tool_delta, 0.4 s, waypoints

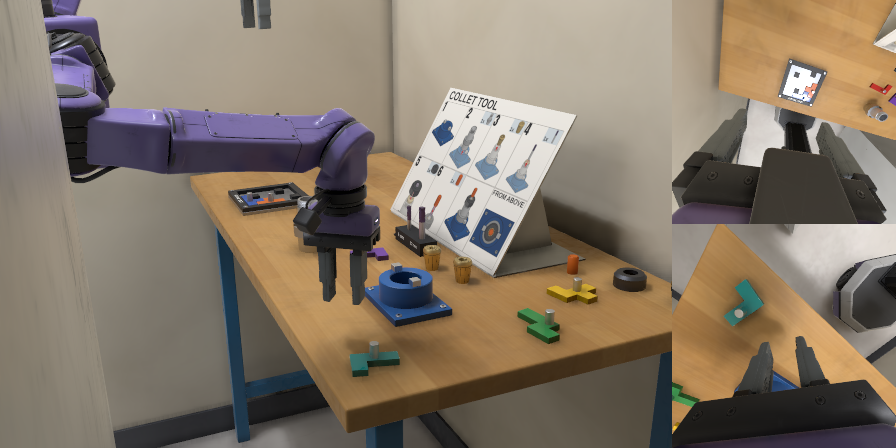R -5 395 881, -1 100 0, -95 -1 32, 32. L -189 60 1683, 0 100 0, 45 0 -89, 94. Base. Camera 1333, -1 32 95, 100 4 0

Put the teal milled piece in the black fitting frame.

R549445518501500486500 L500500500
